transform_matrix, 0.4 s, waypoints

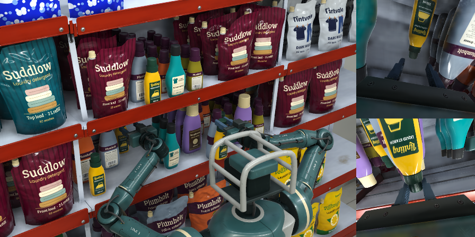R 408 -196 1248, 100 0 0, 0 100 0, 31. L 649 79 1200, 100 5 -1, -5 100 0, 56. Base. Camera -830 854 2121, 73 -50 -47, -56 -83 0
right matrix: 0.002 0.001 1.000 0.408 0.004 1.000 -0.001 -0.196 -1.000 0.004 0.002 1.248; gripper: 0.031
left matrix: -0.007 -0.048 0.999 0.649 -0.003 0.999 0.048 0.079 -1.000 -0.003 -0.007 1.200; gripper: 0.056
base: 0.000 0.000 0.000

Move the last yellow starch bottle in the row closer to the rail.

right matrix: 0.004 0.000 1.000 0.408 0.003 1.000 0.000 -0.196 -1.000 0.003 0.004 1.249; gripper: 0.000
left matrix: -0.003 -0.036 0.999 0.662 -0.003 0.999 0.036 0.078 -1.000 -0.003 -0.003 1.201
